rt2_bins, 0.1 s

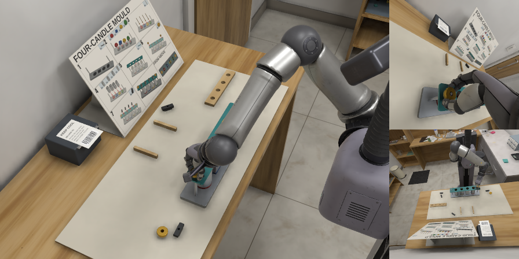R 441 62 124, 0 1 -100, 79 -61 -1, 23, tips 12 21 104, 20 57 105, 5 57 105, -8 36 47. Base. Camera 123 739 1063, 30 -63 -72, -90 -43 0

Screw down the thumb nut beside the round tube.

0 128 129 128 128 128 113 229 128 128 128 128 128 128 128 128 128 128 128 128 128 128 128
